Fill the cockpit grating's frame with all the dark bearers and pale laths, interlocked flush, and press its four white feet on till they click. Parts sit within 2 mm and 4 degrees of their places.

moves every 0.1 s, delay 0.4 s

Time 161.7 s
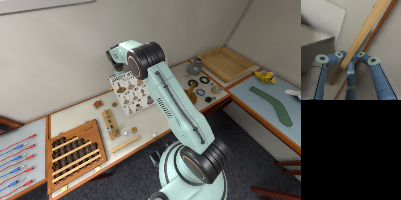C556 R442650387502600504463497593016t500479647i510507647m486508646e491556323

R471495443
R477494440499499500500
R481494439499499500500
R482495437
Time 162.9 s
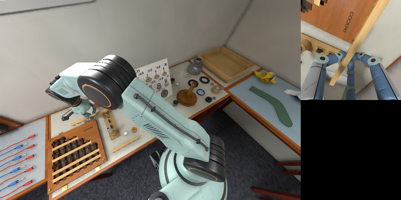C556 R403647314502600501456500590016t500479647i510507647m486508646e474544288

R485517441497499500500
R487524448
R491525464
R496520483500499501500
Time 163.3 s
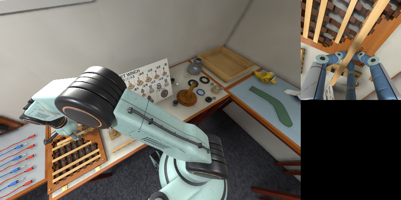C556 R396649287502600501454500589016t500479647i510507647m486508646e469545276

R499510496
R500503500500500501500
hold
R500500500
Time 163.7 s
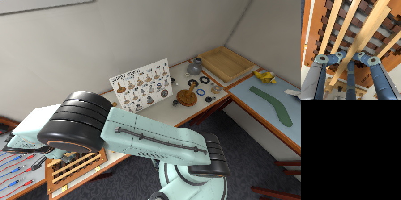C556 R391658268502600499454502589016t500479647i510507647m487508646e464552269

hold
R499501500501500501500
R498503499502501501500
R499504499
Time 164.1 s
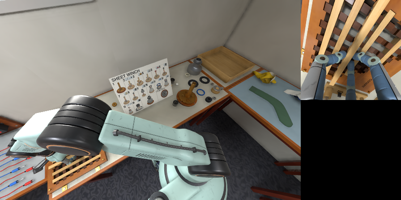C556 R391660267501600499453501589016t500479647i510507647m487508646e464552269

R499505500499500500500
R500506501
R500507501
R500505500
hold
